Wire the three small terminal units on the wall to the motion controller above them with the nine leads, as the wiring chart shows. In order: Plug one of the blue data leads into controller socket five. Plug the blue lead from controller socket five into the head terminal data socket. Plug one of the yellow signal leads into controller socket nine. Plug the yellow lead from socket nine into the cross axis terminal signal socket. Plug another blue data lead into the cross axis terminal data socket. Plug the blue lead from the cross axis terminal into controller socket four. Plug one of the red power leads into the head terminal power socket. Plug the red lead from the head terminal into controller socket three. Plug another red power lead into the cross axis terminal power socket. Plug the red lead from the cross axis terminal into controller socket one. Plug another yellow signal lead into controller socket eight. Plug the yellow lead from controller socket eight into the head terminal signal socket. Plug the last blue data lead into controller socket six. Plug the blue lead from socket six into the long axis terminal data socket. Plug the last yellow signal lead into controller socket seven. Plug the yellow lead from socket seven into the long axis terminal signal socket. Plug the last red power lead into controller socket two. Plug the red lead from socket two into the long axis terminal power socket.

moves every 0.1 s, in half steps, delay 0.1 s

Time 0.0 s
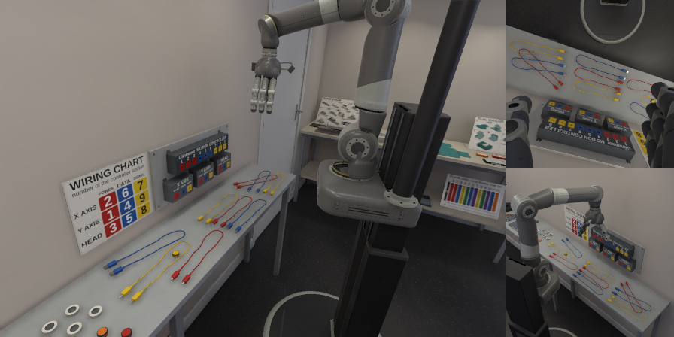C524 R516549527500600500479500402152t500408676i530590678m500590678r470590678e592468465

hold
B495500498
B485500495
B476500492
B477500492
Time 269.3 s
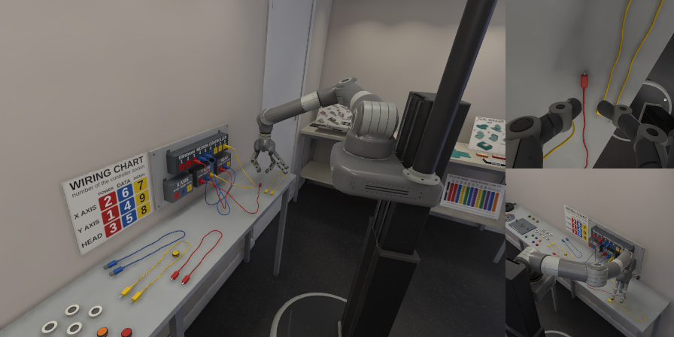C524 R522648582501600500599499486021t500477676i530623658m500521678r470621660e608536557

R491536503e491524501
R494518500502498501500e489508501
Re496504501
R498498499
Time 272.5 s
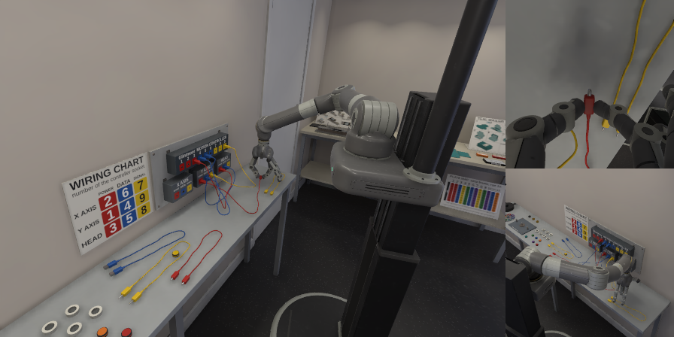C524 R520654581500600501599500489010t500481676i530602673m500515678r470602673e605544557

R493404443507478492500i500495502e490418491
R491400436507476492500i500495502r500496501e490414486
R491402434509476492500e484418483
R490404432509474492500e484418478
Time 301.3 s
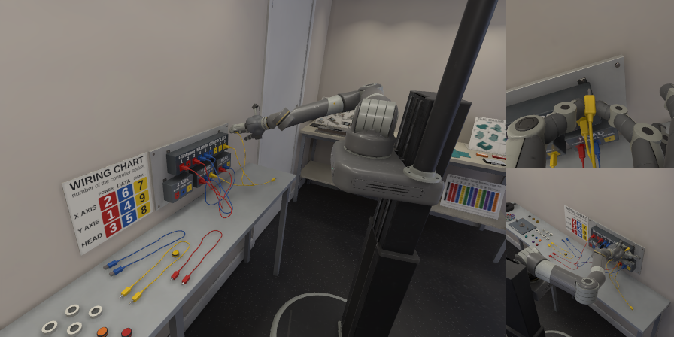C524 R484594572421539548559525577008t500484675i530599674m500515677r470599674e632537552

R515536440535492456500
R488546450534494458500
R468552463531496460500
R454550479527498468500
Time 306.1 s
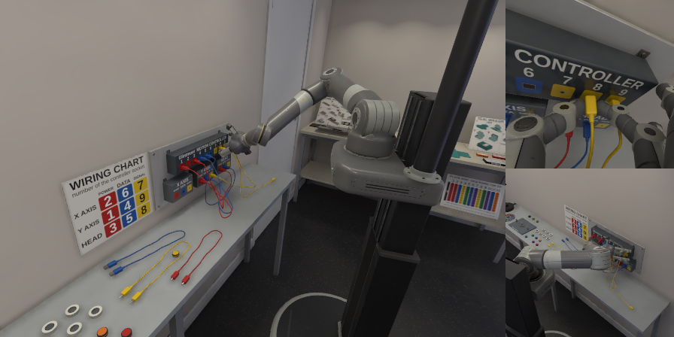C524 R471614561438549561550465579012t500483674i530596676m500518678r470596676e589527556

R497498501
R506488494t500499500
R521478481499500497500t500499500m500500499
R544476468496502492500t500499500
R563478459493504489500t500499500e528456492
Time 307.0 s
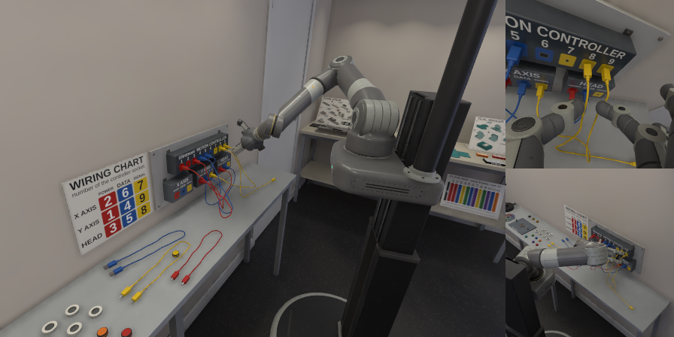C524 R489607549447560560550466579015t500480675i530604671m500519677r470604672e597513552

R580514531474550482500i500511492r500510492e502452480
R569520561473560485500i500508494r500505496e500470485
R563522572472564489500i500504496r500508493e507484492
R561524573471564493500t500499500r500505496e513494498
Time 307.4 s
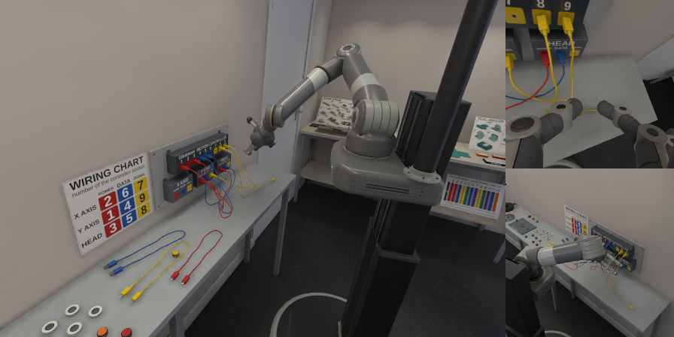C524 R509610554477577560572472563019t500478676i530622660m500520678r470618663e599503548

R559526573471562497500i500501499r500504496e518506503
R557530574473562500500i500505496e523516507
R553538573472560504500i500505496e522528511
R548544569471560506500e522538515
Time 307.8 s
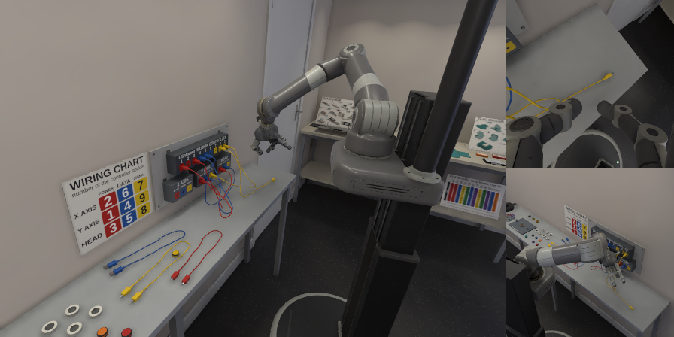C524 R523616570505589546594481527020t500477676i530622660m500520678r470623658e604504549

R542550567474558509500e524548518
R536554566475556513500e524556518
R537558564476556516500e531560516
R537560562479556519500e533564515
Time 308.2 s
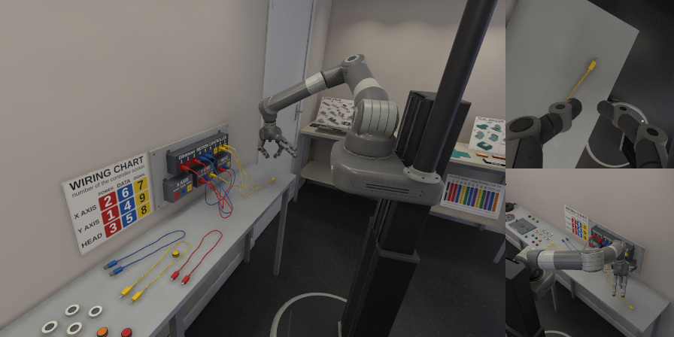C524 R532628585513597521598490485020t500477676i530624658m500520678r470624657e609515552

R532566560481552519500e536570511
R527572554486546519500e531574510
R515576540491532514500e514568509
R501568523498516508500e500556506
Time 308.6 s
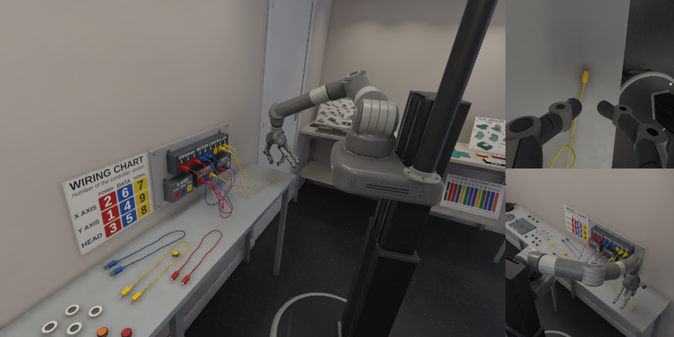C524 R540643597504600502585498448020t500477676i530623658m500520678r470624657e616530555

R493552510501506504500
R491534503
R496514501
hold
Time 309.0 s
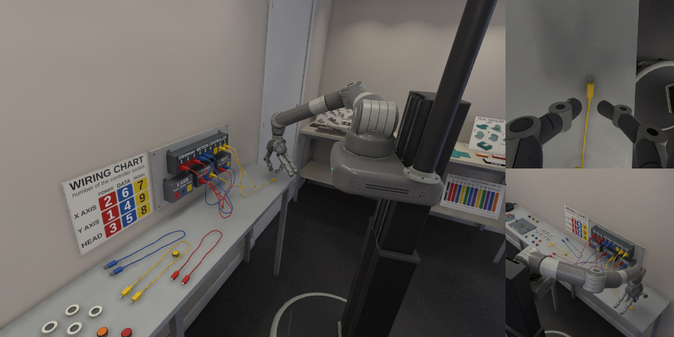C524 R539655601500600500581500441020t500477676i530623658m500520678r470624657e615540556

hold
R501516498
R503534499
R503542499501498498500
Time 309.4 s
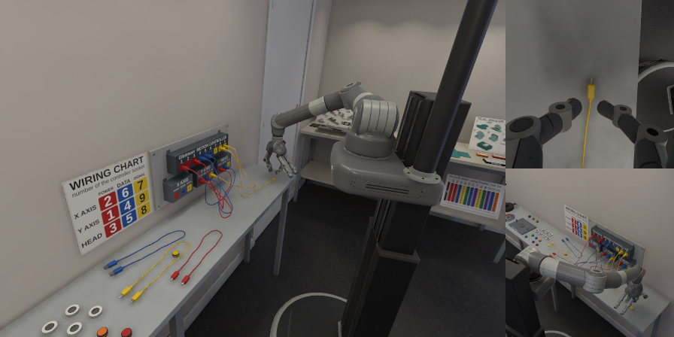C524 R539657601500600500581501442020t500477676i530623658m500520678r470624657e614541556

R503542499
R501536498
R500526500500500500500e498522499
R500520500e498520499
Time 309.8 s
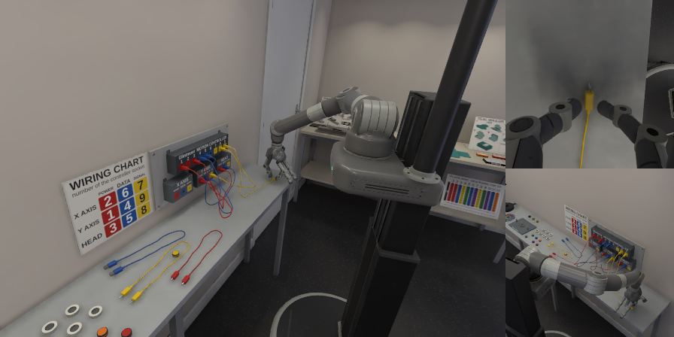C524 R539666601501600500582500442020t500477676i530623658m500520678r470624657e612546557

R502514501t500504500m500496500e503512499
R501508498m500495500
hold
Rt500504500m500495500
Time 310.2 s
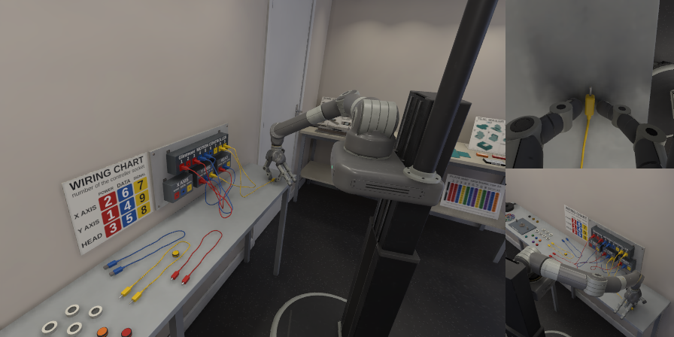C524 R539668601500600501582500442016t500479675i530623658m500518678r470624657e612549557

Rt500504500m500495500
Rt500504500m500495500
Rt500501500m500498499
Rt500503498i500499500m500494497r500497503
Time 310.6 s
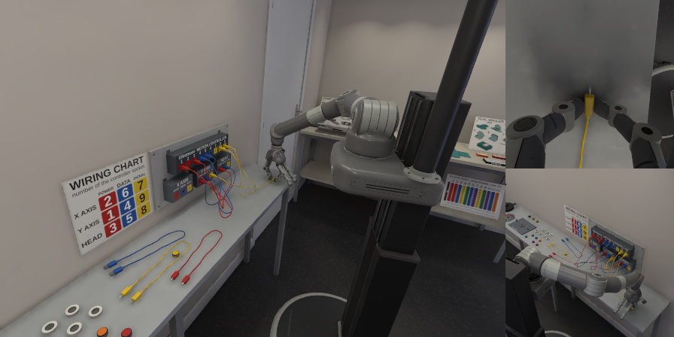C524 R539668601500600501582500442010t500481676i530623658m500514678r470624657e612549557

Rt500506497i500495504m500490495r500493506
Rt500507497i500492507m500489495r500493506
Ri500493506m500490496r500492506
Rt500506498i500494504r500492506
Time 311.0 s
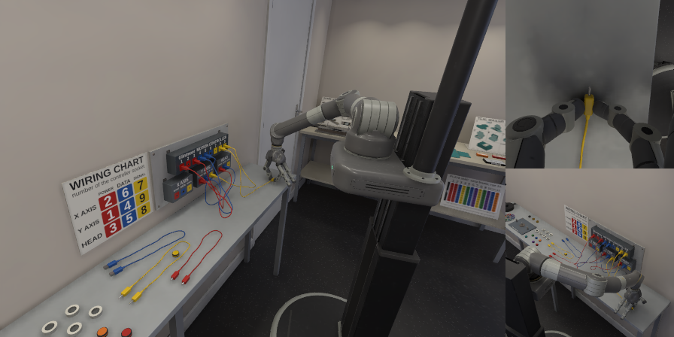C524 R539668601500600501582500442009t500481675i530616664m500513677r470619662e612549557

R503502499i500495504r500492506
R503492499i500497502r500492505
R501478498r500492505
R498458499r500492505
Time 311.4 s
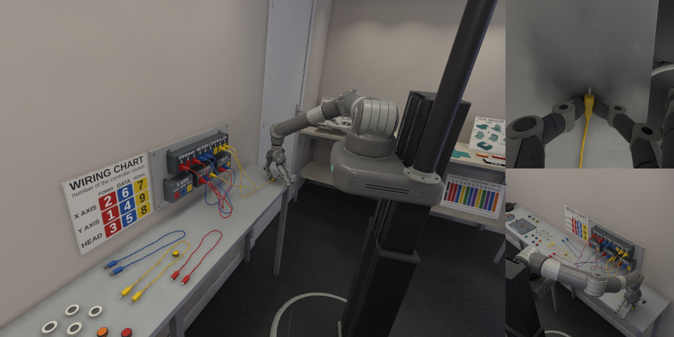C524 R540668601500600501582500442009t500482675i530608670m500513677r470610668e613549557

R499442497500498500500i500498501r500492505
R496426492505488506500r500492504e536452492
R493418483511476512500i500497502r500495502e554450488
R489422474516466517500i500496502r500497501e569456482
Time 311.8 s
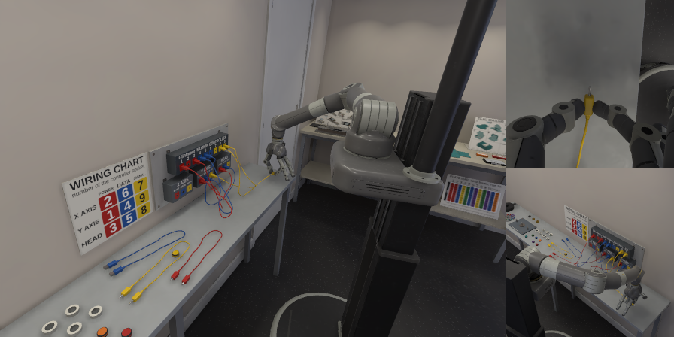C524 R539656600498600502584503446009t500482675i530607671m500513677r470601674e616540556

R485428466518458522500r500496501e586472474
R484432466516456528500
R485432468514456529500i500497501
R484436470510458528500i500496502e582520467
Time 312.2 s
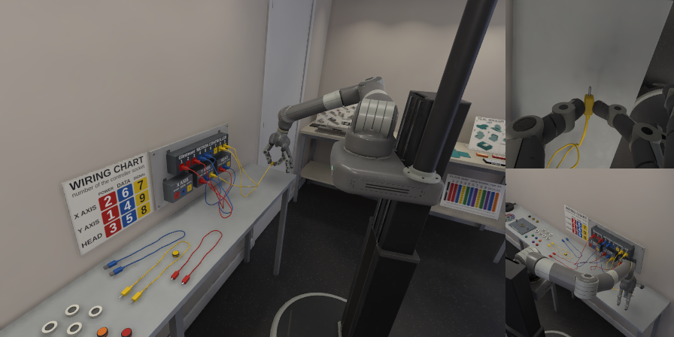C524 R536641594483598512593520470008t500482675i530603673m500513677r470596676e634533551

R484440472508460528500e564510470
R477438472507460525500i500496502e535458475
R467428471506458523500e505422483
R453418469507456519500e495442490
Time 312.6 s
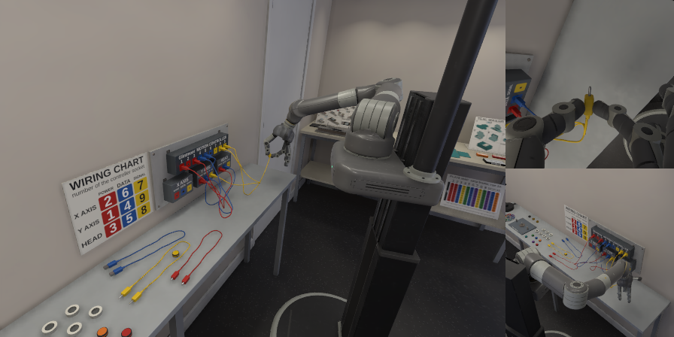C524 R532626588459591511591541504008t500482675i530599675m500513677r470594676e647530544

R441414467510454514500e489480501
R433414467513454506500i500498501e476492511
R424414468516458501500e457486518
R419420471519462500500
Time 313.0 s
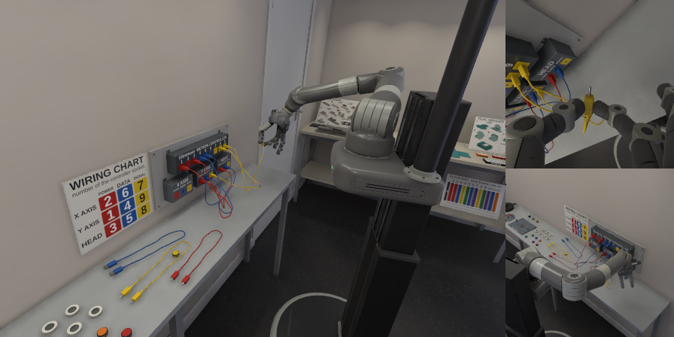C524 R520608580447585502579549537008t500482675i530597676m500513677r470594676e644521544

R415428476519464500500
R414442488516470501500
R413464502511476504500
R418484514508484502500
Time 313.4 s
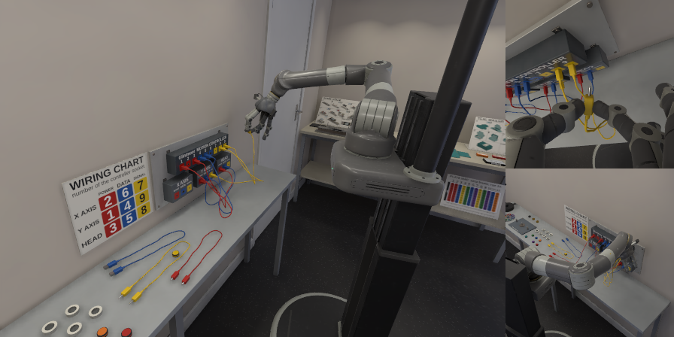C524 R500589575448585499563540567008t500482675i530596676m500513677r470594676e630516548

R428498524504492501500
R435506526
R444512525501500503500
R457512522e459522510
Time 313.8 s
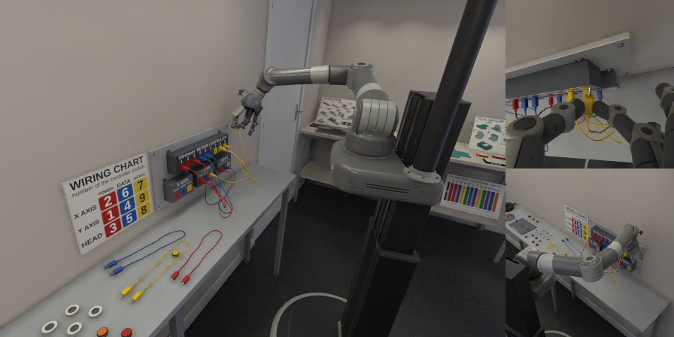C524 R483588579447585497556538573008t500482675i530595676m500513677r470594676e614520553

R472510516502502501500e469516507
R484504510
R495502503
hold
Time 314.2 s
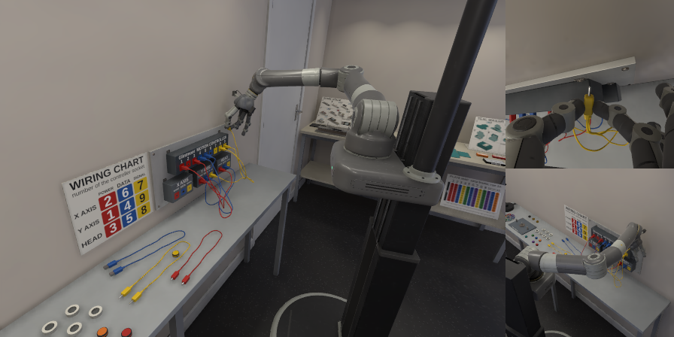C524 R476590583447585497556537574008t500482675i530595676m500513677r470594676e606523555

hold
hold
hold
hold
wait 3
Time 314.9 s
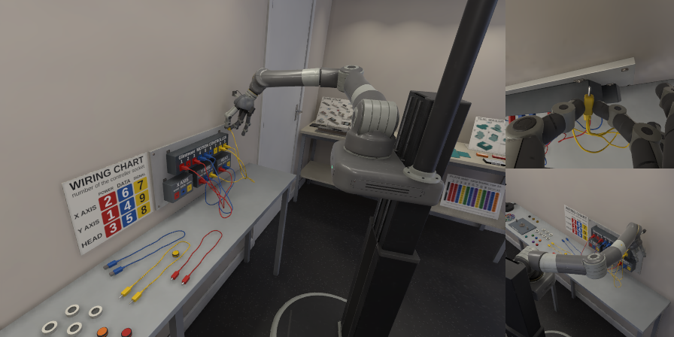C524 R476590583447585498557537574008t500482675i530595676m500513677r470594676e606523555

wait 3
R499510497500498500500
R497518497500496500500m500491497
R495516496m500492497
R496508499t500505498
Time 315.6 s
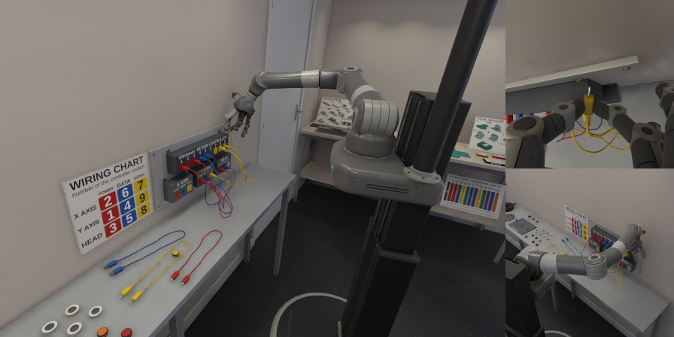C524 R475592583447585497555537574009t500482675i530595676m500513677r470594676e606525555

R496506499t500505499m500492497
R496506501
R493506502t500504499
R493506502m500493497
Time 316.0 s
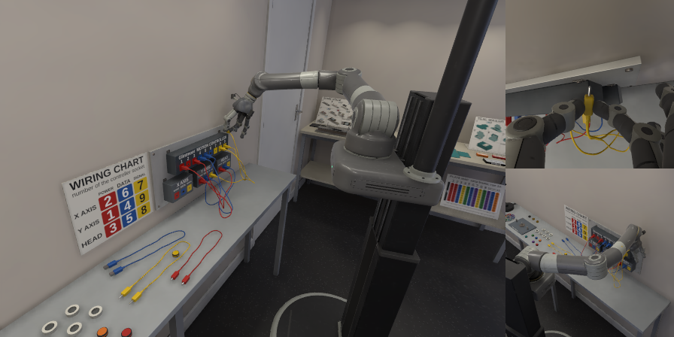C524 R474594583447585497555537574009t500482675i530595676m500513677r470594676e605525556

R496506501
R498506499501502503500
R499506497508506509500
R501506498514510517500
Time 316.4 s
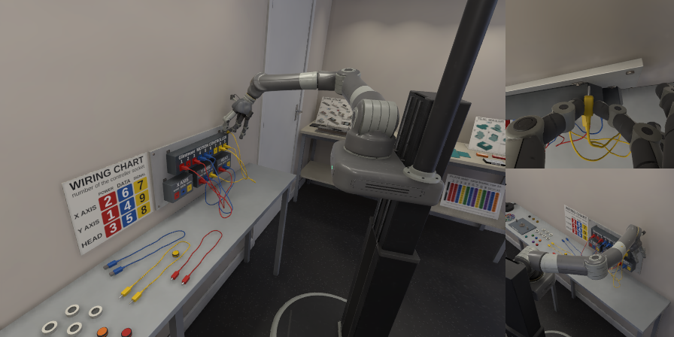C524 R473595583445584499556537574009t500481675i530595676m500513677r470594676e605526556

R503504497518512524500
R503504497521512527500
R501504496518512524500e533474489
R500506494512510521500
